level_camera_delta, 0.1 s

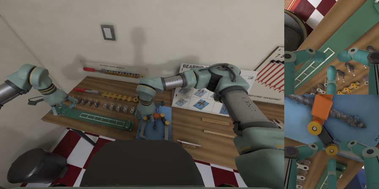R 20 503 290, 0 100 0, -36 0 -93, 37, tips 0 -27 146, 23 13 146, -23 14 147. L -436 463 320, 0 100 0, -87 0 49, 24, tips 0 21 133, 17 -10 133, -17 -10 133. Base. Head 0 46. Camera 564, 0 73 69, 100 0 0

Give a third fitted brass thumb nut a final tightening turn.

R499510501500500500499t500500500i500500500m500500500 L500500500500500500499t500500500i500500500m500500500 B500500500
